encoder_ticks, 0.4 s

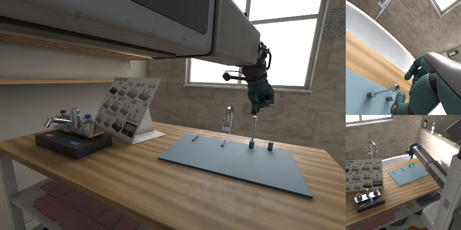R joints 4 90 251 -10 -53 1, 888 -80 145, -2 -17 -99, 100 -9 0, 11, tips 17 27 104, 18 69 105, 6 36 87, -9 31 78, -19 32 71. Torso joints 705. Base. Camera 201 -141 273, 83 52 -22, 54 -84 3
2094,3072,251,1929,1440,2061,11,17,27,104,18,69,105,6,36,87,-9,31,78,-19,32,71,705,0,0,2048

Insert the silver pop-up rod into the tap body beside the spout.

2095,3056,250,1928,1456,2065,11,17,27,104,18,69,105,6,36,87,-9,31,78,-18,32,71,705,0,0,2048
